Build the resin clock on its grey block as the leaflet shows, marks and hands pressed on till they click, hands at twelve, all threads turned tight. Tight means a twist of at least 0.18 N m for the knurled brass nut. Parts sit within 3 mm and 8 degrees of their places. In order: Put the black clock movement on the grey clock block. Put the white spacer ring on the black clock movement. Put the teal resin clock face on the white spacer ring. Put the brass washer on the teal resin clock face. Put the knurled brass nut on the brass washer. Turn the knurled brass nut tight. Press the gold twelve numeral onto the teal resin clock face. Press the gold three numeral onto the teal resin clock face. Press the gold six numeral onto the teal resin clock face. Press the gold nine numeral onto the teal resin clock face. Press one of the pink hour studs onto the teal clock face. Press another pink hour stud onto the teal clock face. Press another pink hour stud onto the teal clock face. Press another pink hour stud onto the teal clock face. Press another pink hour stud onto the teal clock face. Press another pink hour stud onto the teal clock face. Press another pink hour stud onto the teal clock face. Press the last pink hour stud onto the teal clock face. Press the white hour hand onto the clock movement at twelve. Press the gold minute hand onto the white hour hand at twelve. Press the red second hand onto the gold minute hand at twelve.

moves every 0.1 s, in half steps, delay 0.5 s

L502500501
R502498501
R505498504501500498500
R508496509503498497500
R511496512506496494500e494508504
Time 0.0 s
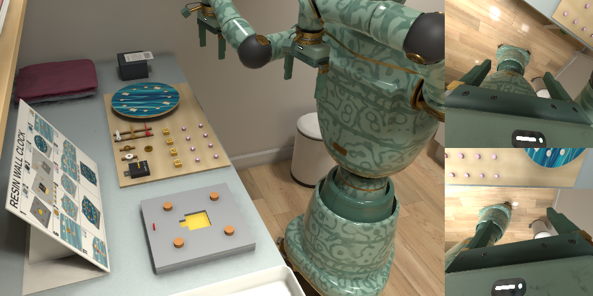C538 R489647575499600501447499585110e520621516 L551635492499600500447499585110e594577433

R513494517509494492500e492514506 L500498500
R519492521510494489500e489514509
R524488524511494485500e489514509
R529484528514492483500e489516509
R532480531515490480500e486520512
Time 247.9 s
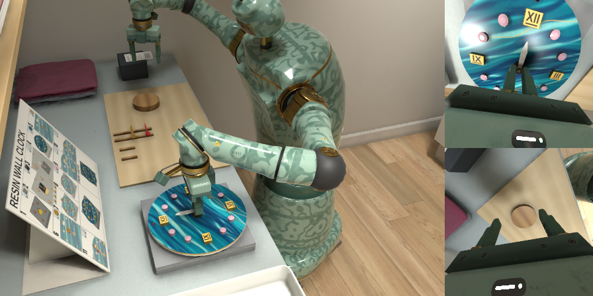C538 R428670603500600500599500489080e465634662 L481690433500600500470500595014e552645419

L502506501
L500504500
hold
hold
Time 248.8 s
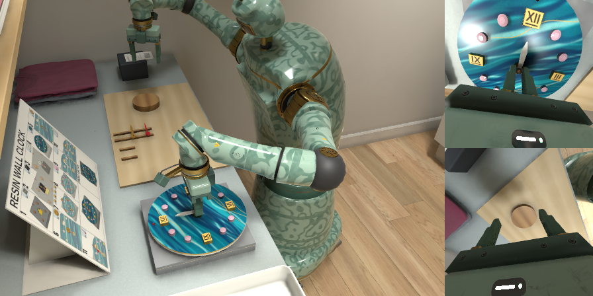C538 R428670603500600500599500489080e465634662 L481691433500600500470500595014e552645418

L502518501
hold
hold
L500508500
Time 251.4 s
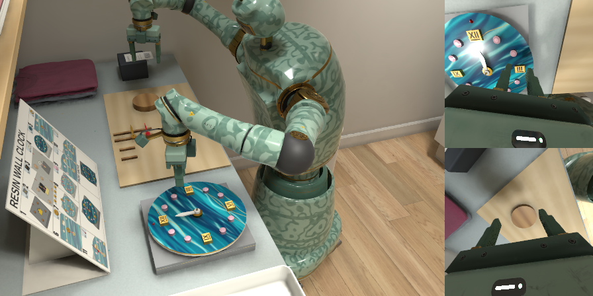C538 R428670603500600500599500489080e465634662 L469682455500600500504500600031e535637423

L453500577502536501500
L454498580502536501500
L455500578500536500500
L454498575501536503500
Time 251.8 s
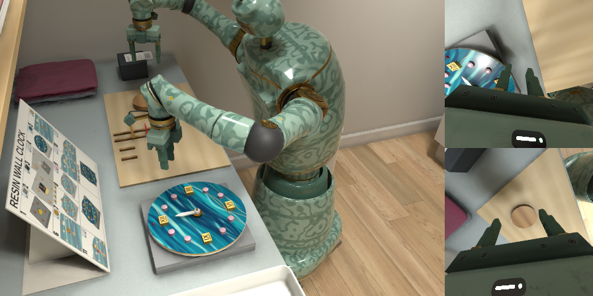C538 R428670603500600500599500489080e465634662 L457682475500600500535500594031e516635433

L454500575501536503500
L453498577501536503500
L455498578500536500500
L454498580500536500500
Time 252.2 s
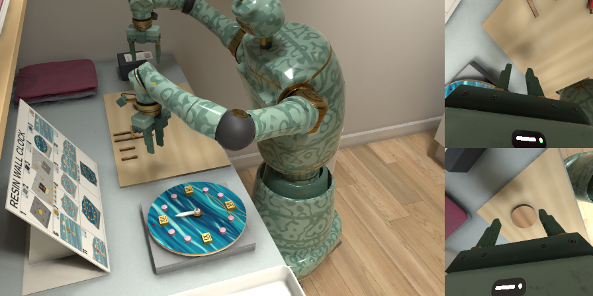C538 R428670603500600500599500489080e465634662 L447682492501600500559500581031e501635445

L453500577501536503500
L455504574501536503500
L459512567501534503500
L466536554501526503500
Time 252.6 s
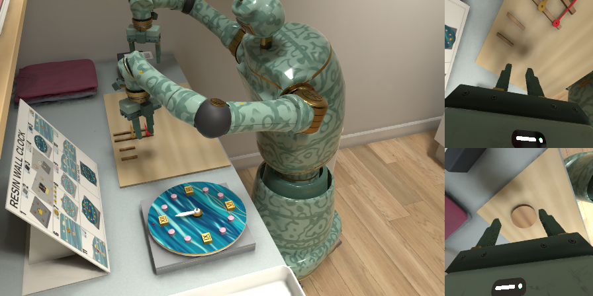C538 R428670603500600500599500489080e465634662 L437682509501600500579499561031e489637460

L475558539501516503500
L487562518499508502500
L495552504
L501530498
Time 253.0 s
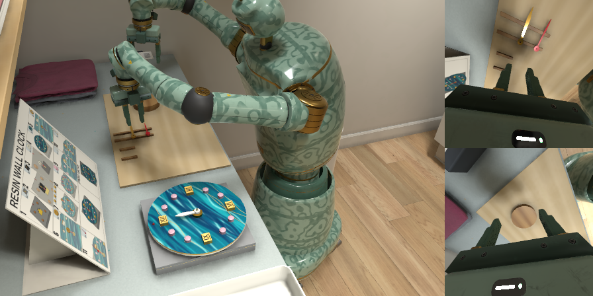C538 R428670603500600500599500489080e465634662 L428684526501600500593499538031e482641479

hold
hold
hold
hold
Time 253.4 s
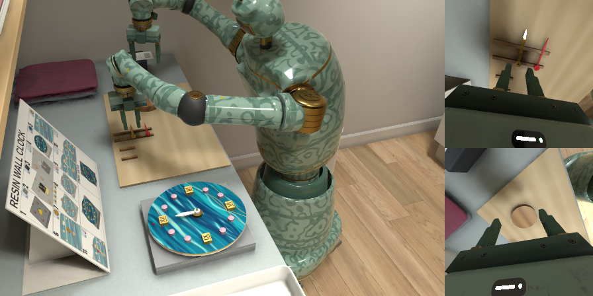C538 R428671603500600500599500489080e465634662 L424696531501600500595499530031e479650485

L500498500
L500504500
L501514498
L501522498502498501500
L501522498
L501514498
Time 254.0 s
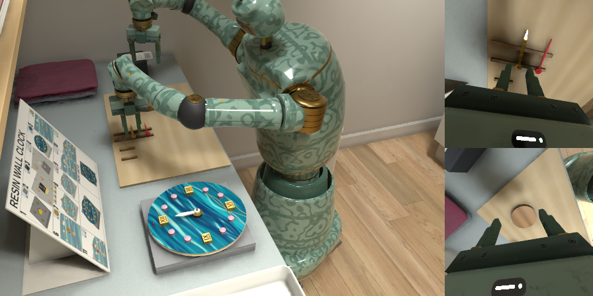C538 R428671603500600500599500489080e465634662 L424697531500600500595500531031e479650485

hold
L502500501
hold
hold
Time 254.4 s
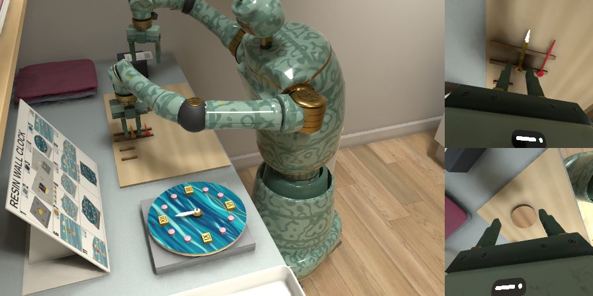C538 R428671603500600500599500489080e465634662 L424702531500600500595500532031e479653483

L500498500500500500469
hold
hold
hold
L502484501
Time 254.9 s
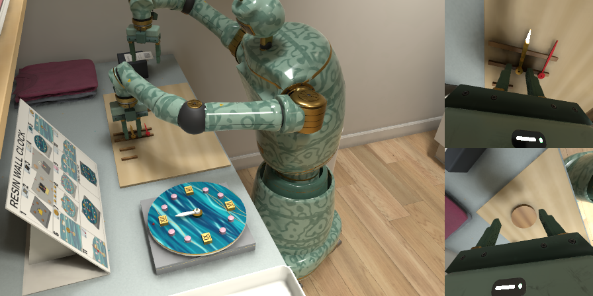C538 R428671603500600500599500489080e465634662 L424702531500600500595500531031e479654483

L502456501
L506428494
L512412484500496500500
L521424468500488500500
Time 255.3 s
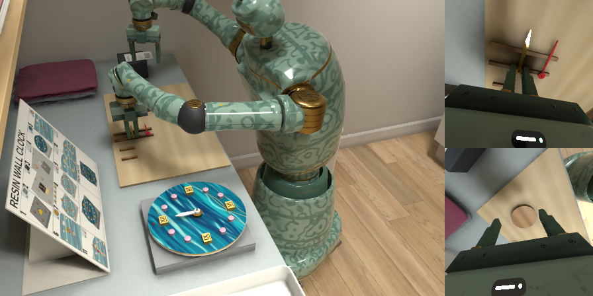C538 R428671603500600500599500489080e465634662 L424702531500600500595500532014e479654484

L529454450498476499500
L537480436499466497500
L546492425501462498500
L550498420501462498500
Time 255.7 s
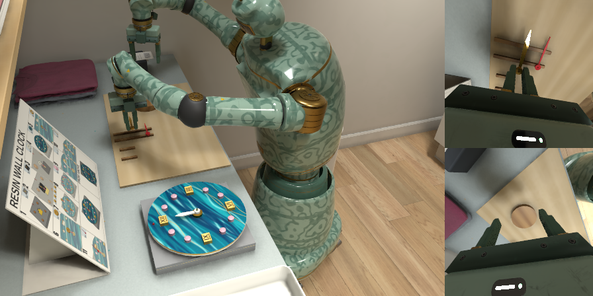C538 R428671603500600500599500489080e465634662 L425691530500600500595500532014e480648483

L550500420499464497500
L549500422499464497500
L550500420499462497500
L549500419499462497500
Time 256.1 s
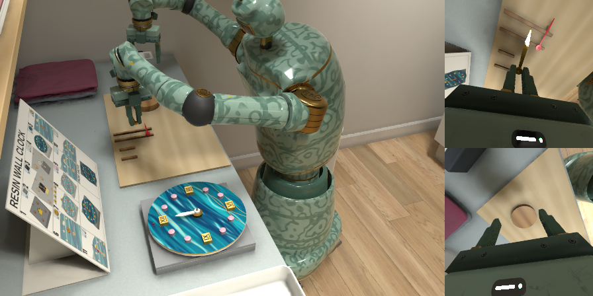C538 R428671603500600500599500489080e465634662 L432682516499600500585501553014e486639467

L549502419499464497500
L550500420500464500500
L550500420500462500500
L548500421499462497500
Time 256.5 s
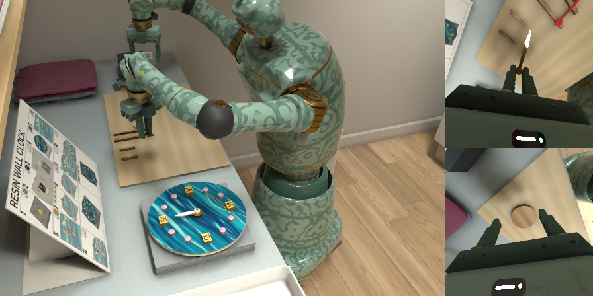C538 R428671603500600500599500489080e465634662 L443682499499600500567500574014e497636450

L548502421499464497500
L549500422498464499500
L550500420500462500500
L549500419501462498500
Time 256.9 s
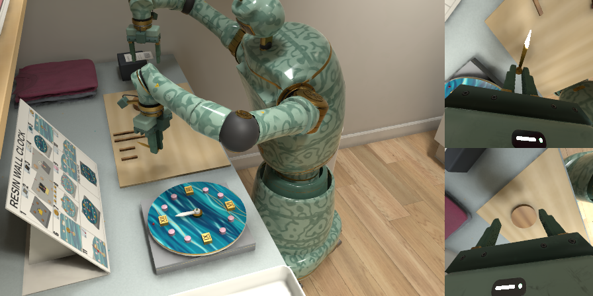C538 R428671603500600500599500489080e465634662 L452682483499600500547500588014e507635439

L549500419499462497500
L548500424498464499500
L549500422498464499500
L546500425498464499500
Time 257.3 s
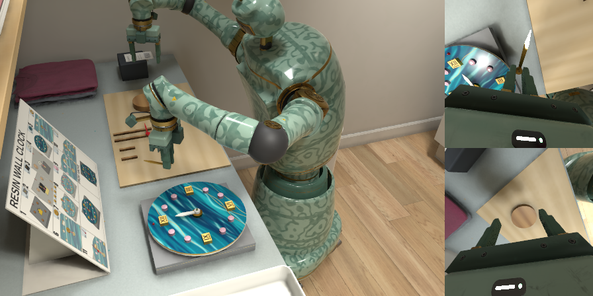C538 R428671603500600500599500489080e465634662 L463682464499600500518500598014e526635427

L541504433498464499500
L533510447498472499500
L525518461498484499500
L513518477500494500500
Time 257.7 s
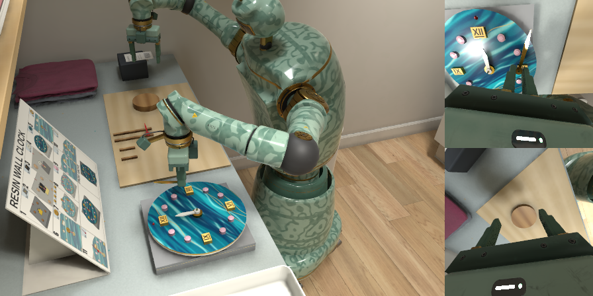C538 R428671603500600500599500489080e465634662 L474682447499600500490500599014e541638421

hold
hold
L502498501
hold
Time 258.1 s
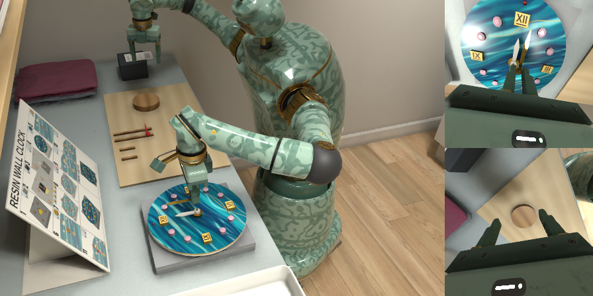C538 R428670603500600500599500489080e465634662 L480684435500600500471500596014e549641419

L502500501
L500504500
L500506500
L502504501500498500500
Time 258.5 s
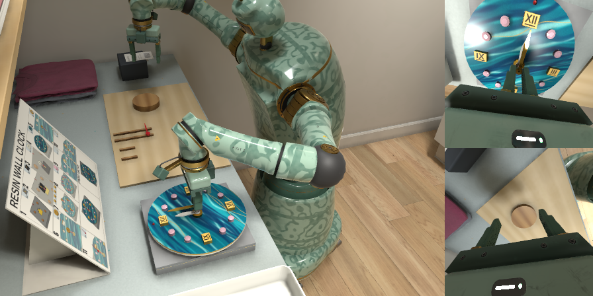C538 R428670603500600500599500489080e465634662 L481686433500600500469500595014e552643419

L502504501
L502504501500500500500
L502504501
L500504500
L500504500
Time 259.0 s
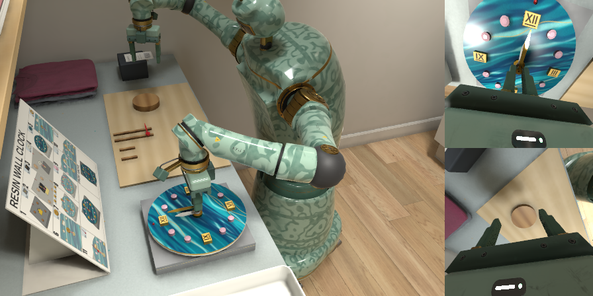C538 R428671603500600500599500489080e465634662 L481687433500600500469500595014e552643419

L500504500
hold
L502500501
hold
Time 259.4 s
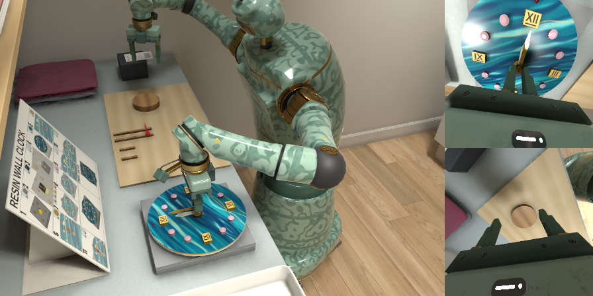C538 R428671603500600500599500489080e465634662 L481688433500600500469500595014e552644419

hold
L502504501
L502506501
L502508501
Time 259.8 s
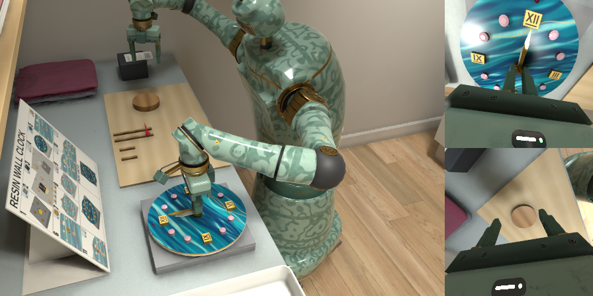C538 R428671603500600500599500489080e465634662 L481689433500600500469500595014e552644419

L502510501
L502514501
L502516501
L502516501
hold
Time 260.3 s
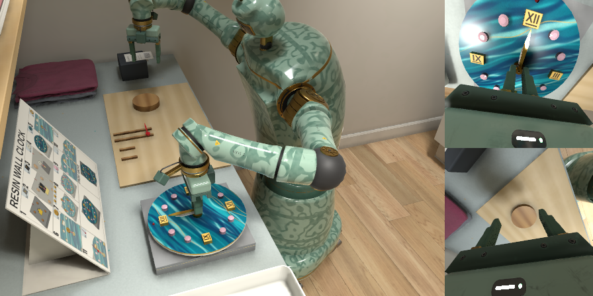C538 R428670603500600500599500489080e465634662 L481690433499600500469500595014e552645419

hold
L502508501
L502502501
L502500501
L502500501500500500513
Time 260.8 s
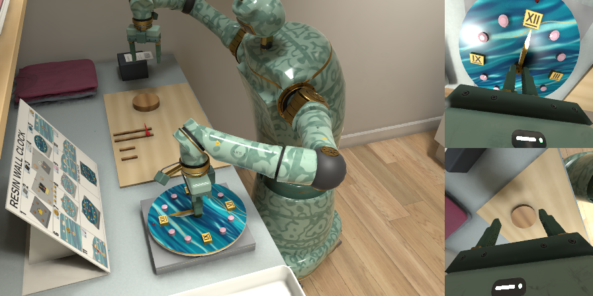C538 R428671604500600500599500489080e465634662 L481690433499600499469500595014e552645418

hold
hold
hold
L499494502
L497474510
